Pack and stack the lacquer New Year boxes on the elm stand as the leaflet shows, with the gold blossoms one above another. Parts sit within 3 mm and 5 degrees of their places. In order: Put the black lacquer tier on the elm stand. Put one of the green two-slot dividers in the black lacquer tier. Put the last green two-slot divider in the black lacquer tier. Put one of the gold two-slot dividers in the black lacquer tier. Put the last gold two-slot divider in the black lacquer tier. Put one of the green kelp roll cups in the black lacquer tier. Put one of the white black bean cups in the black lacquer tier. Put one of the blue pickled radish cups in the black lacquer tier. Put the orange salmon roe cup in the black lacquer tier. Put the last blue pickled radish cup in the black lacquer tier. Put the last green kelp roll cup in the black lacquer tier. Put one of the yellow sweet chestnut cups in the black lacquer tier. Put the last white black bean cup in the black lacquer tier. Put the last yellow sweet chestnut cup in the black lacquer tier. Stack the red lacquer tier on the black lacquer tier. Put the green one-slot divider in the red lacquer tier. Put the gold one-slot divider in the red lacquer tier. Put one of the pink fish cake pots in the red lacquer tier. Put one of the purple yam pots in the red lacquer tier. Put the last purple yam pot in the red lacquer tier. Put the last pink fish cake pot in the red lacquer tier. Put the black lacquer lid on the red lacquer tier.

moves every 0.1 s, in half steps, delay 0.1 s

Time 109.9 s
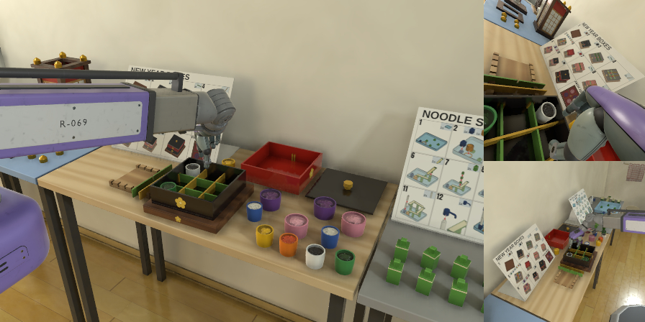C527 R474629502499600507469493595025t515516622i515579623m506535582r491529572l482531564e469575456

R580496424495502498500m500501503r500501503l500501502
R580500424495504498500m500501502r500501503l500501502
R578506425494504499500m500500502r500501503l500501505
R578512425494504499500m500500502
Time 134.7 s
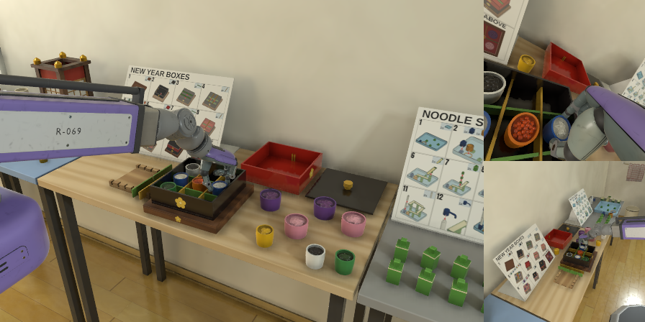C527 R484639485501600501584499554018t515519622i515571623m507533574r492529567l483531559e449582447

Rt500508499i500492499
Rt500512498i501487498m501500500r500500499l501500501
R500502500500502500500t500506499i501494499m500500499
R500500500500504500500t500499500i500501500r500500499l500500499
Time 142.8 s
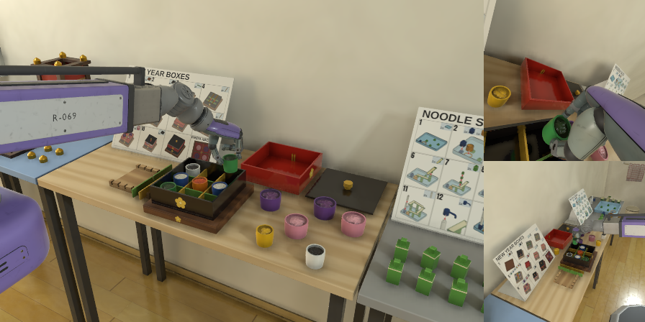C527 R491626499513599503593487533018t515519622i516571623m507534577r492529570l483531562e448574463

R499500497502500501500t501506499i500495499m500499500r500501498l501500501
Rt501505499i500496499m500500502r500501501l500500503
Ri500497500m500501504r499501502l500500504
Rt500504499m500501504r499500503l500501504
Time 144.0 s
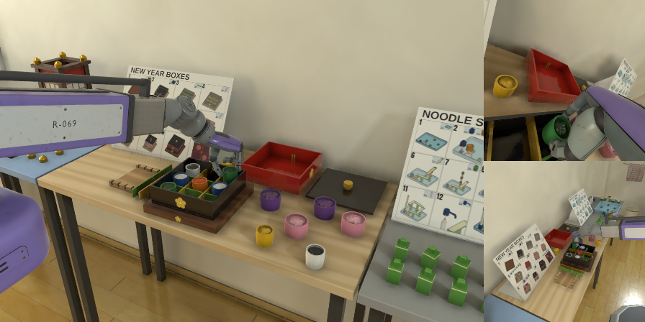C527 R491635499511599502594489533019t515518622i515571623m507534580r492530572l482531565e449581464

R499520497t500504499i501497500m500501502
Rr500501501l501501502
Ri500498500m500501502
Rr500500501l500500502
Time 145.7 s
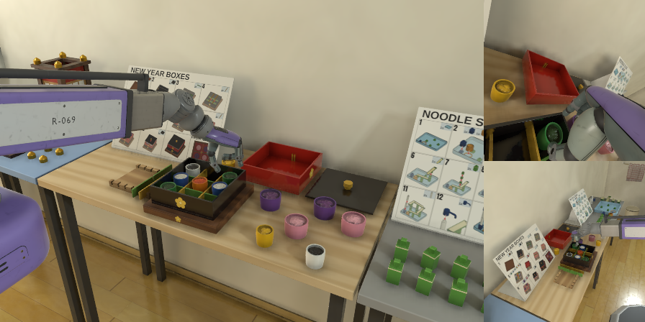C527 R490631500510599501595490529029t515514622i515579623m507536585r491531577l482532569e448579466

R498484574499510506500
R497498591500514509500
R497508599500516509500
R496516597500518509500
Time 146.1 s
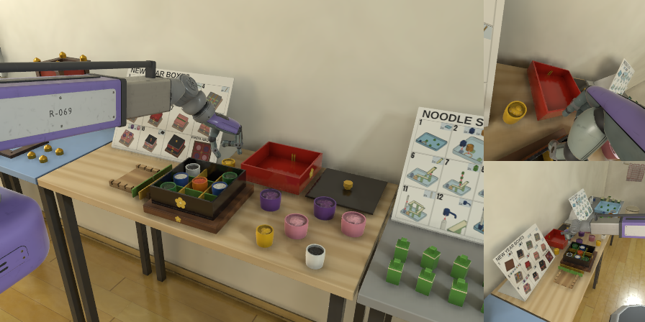C527 R489629516505600500598495521026t515516622i515578623m506536587r491532578l482532570e449575482

R495528583501518507500
R494538567499514506500
R496540542500508504500
R500532520501504503500
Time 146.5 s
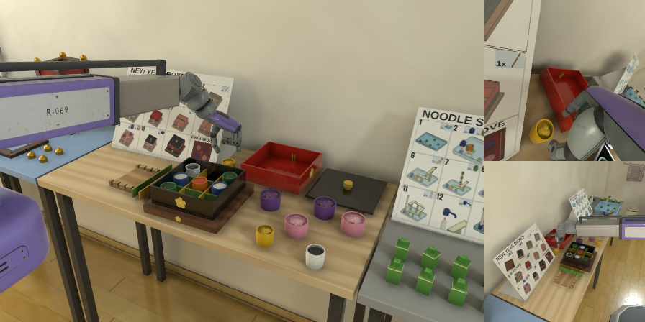C527 R488636533500600499600500510026t515516622i515578623m506536587r491532578l482532570e451579503

R500518504
hold
R499500497
hold
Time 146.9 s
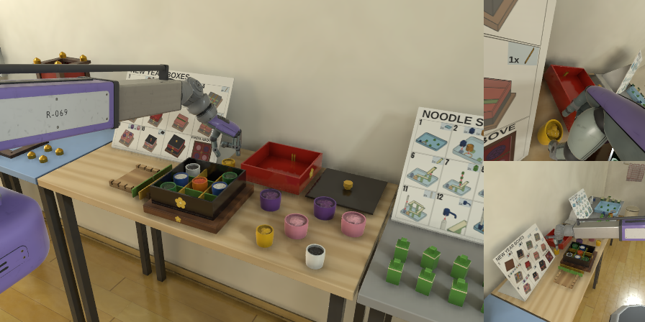C527 R488639535499600499600501509026t515516622i515578623m506536587r491532578l482532570e452583506

hold
hold
hold
hold
R502498496
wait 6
R501512498t500497500i500504500
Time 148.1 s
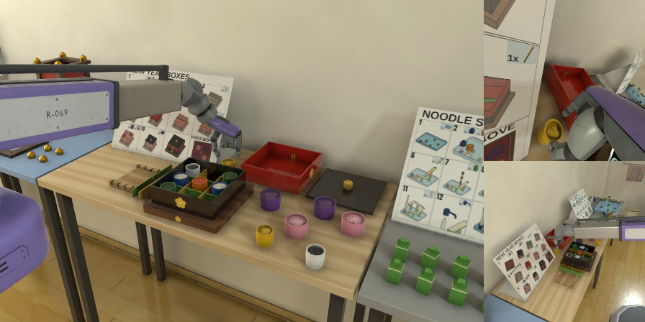C527 R488640534499600499600501509026t515516622i515578623m506536587r491532578l482532570e452583506

R502526496
R501532498
R501526498
R499516497
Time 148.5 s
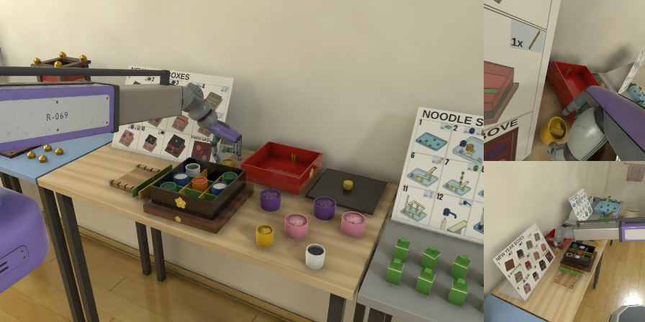C527 R488643534499600499600501509030t515514622i516581623m506536587r491532578l482532570e452587506

hold
hold
hold
Rt500505500
Rt500506500i500497500
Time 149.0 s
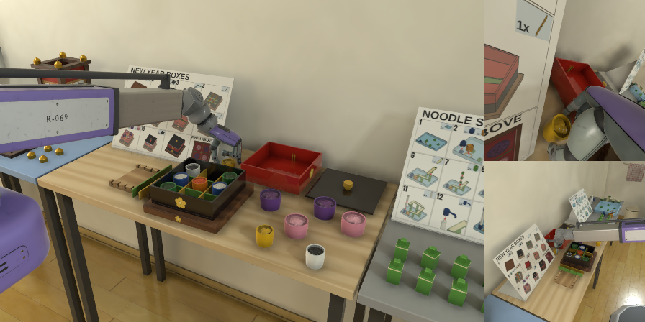C527 R488647534499600499600501509030t515514622i516581623m506536587r491532578l482532570e452589506

Ri500493500
Rt500502500i500492500
Ri499499500
Ri499500500
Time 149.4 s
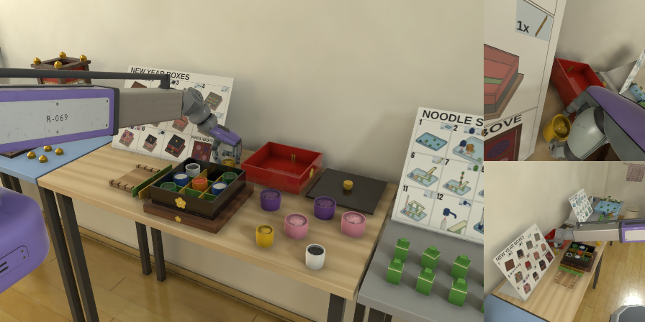C527 R488647534499600499600501509022t515519622i516576623m506536587r491532578l482532570e452589506

Rt500501500i500498500
Rt500503500i500497500
R500490496
R499474493
R495456487t500503499
R490438474i500498499
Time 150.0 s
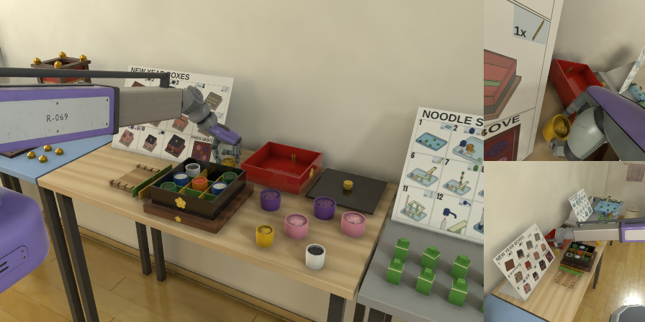C527 R488644534499600499600501509020t515520623i515575623m506536587r491532578l482532570e451588505

R483426460
R475418447i500497499
R473424438t500503499
R471436428t499504500
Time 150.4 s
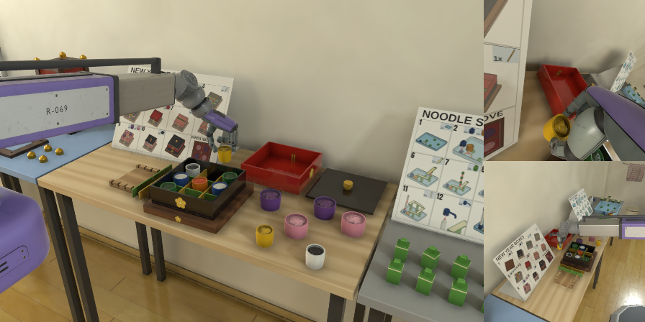C527 R485630527499600500600501509020t515521622i515574623m506536587r491532578l482532570e448575498

R471458423500498500500i500497500
R474486427500496500500
R482506437t500504499i500496500
R490518454
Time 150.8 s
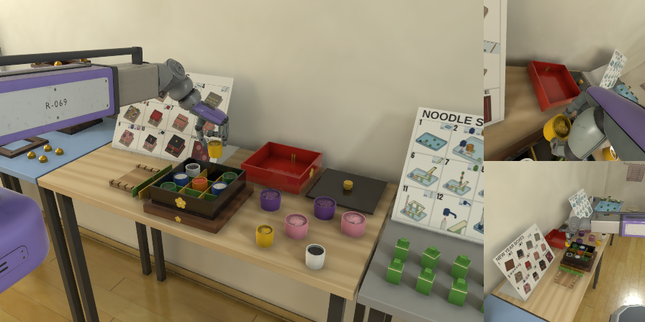C527 R479622512500600500599500510019t514521622i515575623m506536587r491532578l482532570e442568482

R496518474
R499512488i500495500
R500502496500498500500t501504499
hold
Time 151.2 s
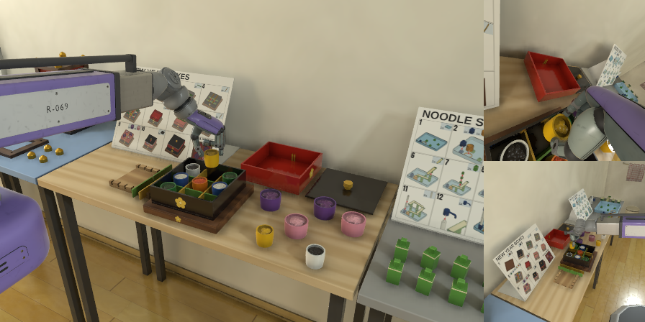C527 R477625505499600500599501511019t514521622i515575623m506536587r491532578l482532570e440570476

R501498498t501505499i500495500
hold
Ri500494499
Ri500495499
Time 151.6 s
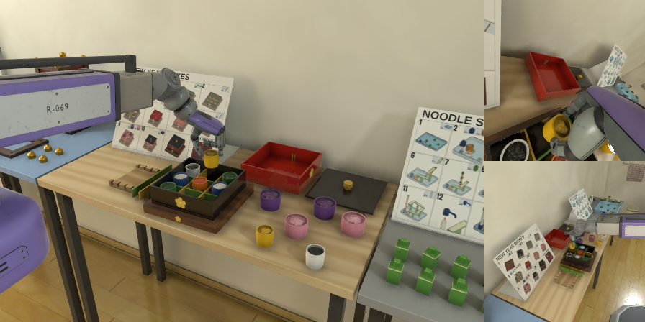C527 R477625505500600500599500512019t515521622i514574623m506536587r491532578l482532570e440570476

R499504497i501494499
R499520497498500499500
R498538499t500506499
R498550499
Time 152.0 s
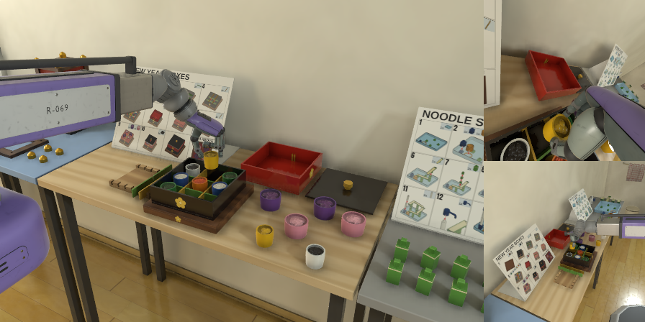C527 R477627505500600499599500512019t515521622i515574623m506536587r491532578l482532570e440572476

R498550499
R499544497
R501532498i501494500
hold
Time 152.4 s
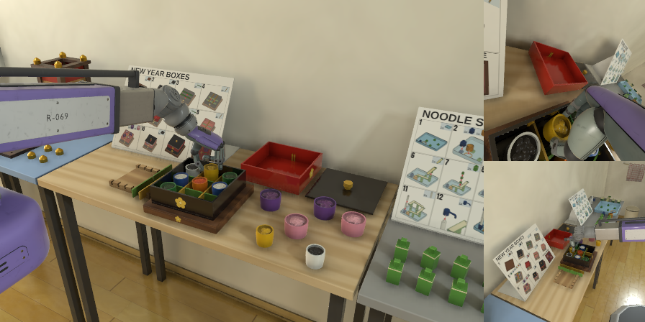C527 R477637505500600499599500512019t515521622i515573623m506536587r491532578l482532570e440581477

R501502498t501507499
Rt500507499
Ri500493499
R501498498501502498500t500505499i500495499
R501498498501504498500t500501500i500499500
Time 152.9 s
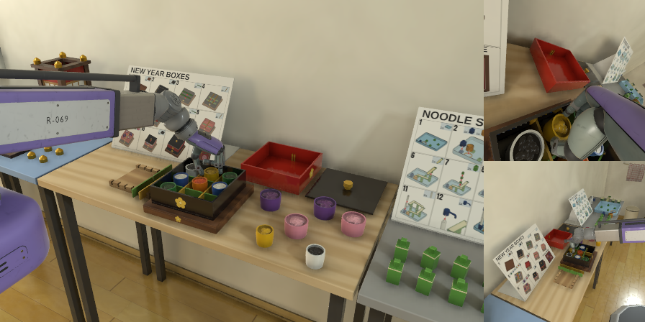C527 R477639505500600499599500512018t515522622i515574623m506536587r491532578l482532570e440582477

R499500497500506500500t500498500i500502500
Rt500497499i500503500
R501498498500504500500t501496500i500503500
R501496498t500496500i500503500
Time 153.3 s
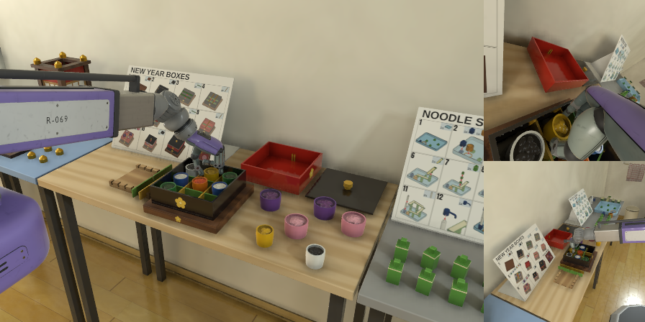C527 R477640505500600499600500509021t515520622i515575623m506536587r491532578l482532570e440583477

R500490500i500503500
R501478498t500498500
R502466496
R506456492500502500500t500499500
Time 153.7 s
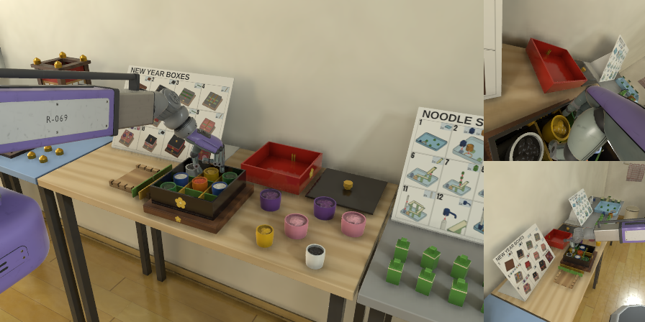C527 R477638505501600499600499507026t515516622i515579623m506536587r491532578l482532570e440581478

R513456482500504500500
R528462462500506500500
R543474443500508500500
R557484427501512498500
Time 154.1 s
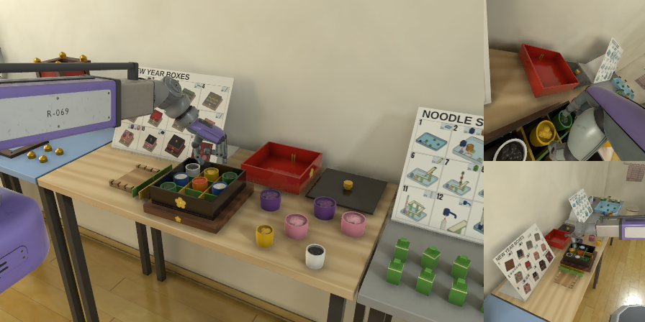C527 R480629501501600499600500505027t515515622i515579623m506536587r491532578l482532570e442574474

R563494419501518498500
R567502414499522497500
R566506416499522497500
R566510416499522497500
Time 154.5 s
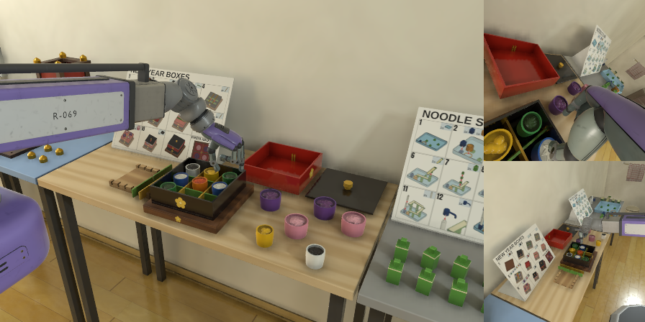C527 R491628488501600500600499495028t515515622i515579623m506536587r491532578l482532570e451573463

R565512415499522497500
R565514415498522499500
R565514415498522499500
R564514417499522497500
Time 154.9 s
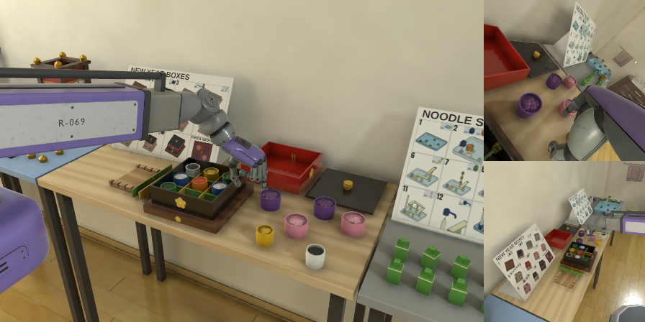C527 R506630468502600499598498478028t515515622i515579623m506536587r491532578l482532570e462575452

R566514418499522497500
R565516419499522497500
R565518419499522497500
R564518417499522497500
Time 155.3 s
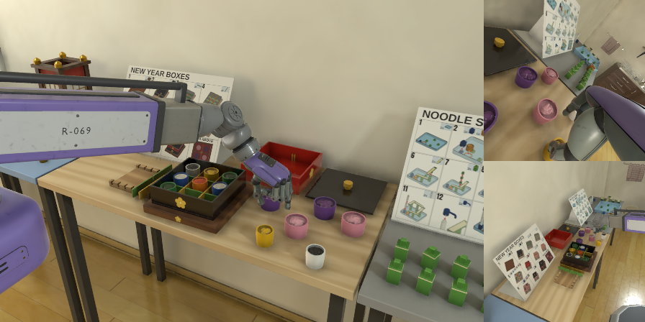C527 R520634451502600499593497463028t515515622i515579623m506536587r491532578l482532570e474578442

R563518419499522497500
R561516422498522499500
R553516432498518499500
R539512447496514498500
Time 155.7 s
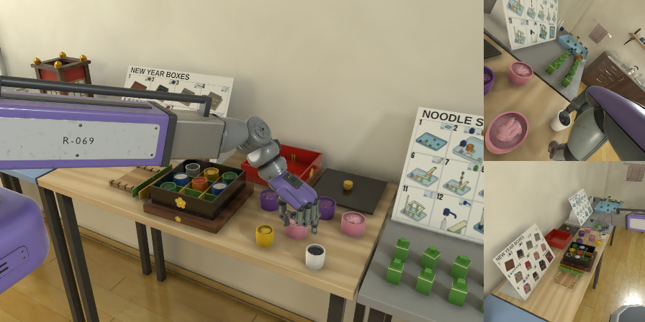C527 R533638434503600498586497449028t515515622i515579623m506536587r491532578l482532570e486581432

R526508466499510497500
R514504484
R505500494
R501498498498500499500
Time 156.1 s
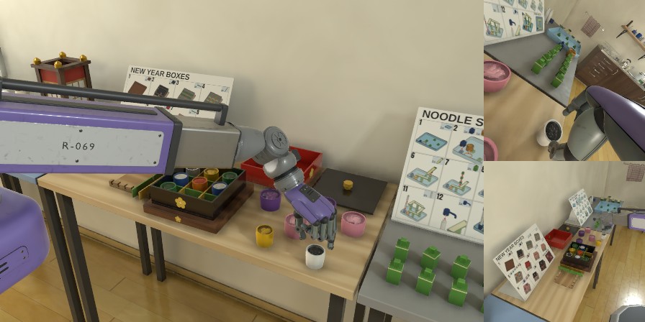C527 R539640427503600498582496443028t515515622i515579623m506536587r491532578l482532570e492584428

hold
hold
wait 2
R497500501
hold
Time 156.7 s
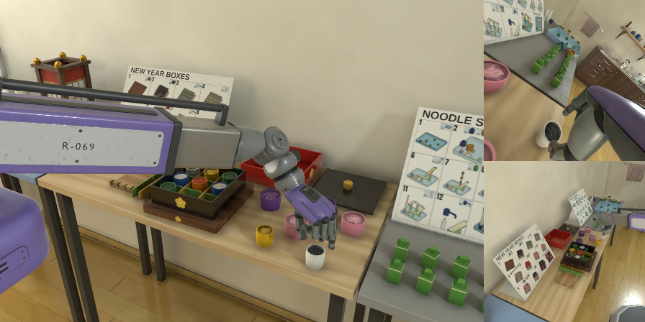C527 R540640426504600497582495443028t515515622i515579623m506536587r491532578l482532570e492584428

R497500501
hold
hold
R500514500i500501500
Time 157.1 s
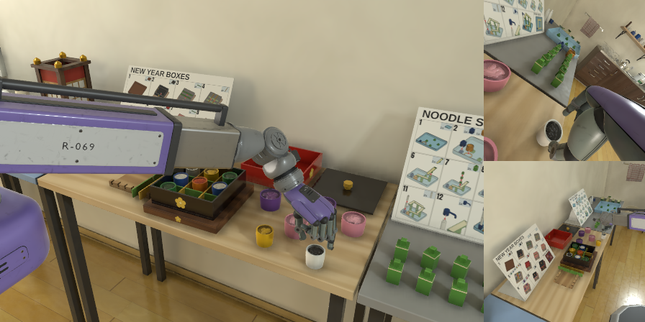C527 R539640427504600497582495443028t515515622i515579623m506536587r491532578l482532570e492584428

R500528500t500498500i500503500
R500532500
R498526499
R498516499
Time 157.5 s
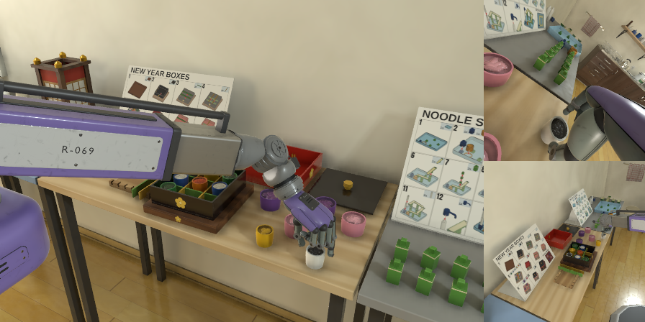C527 R539644427503600497582495443030t515514622i515582623m506536587r491532578l482532570e492588429

R500506500
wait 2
Rt500501500i500499500
Rt500504500i500495500
hold
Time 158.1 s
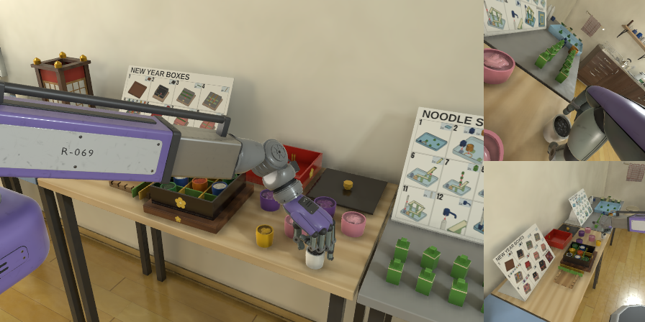C527 R539647427504600497582495443030t515514622i515582623m506536587r491532578l482532570e492590429

Ri499496500
Rt500502500i499496500
Ri500495500
Rt500501500
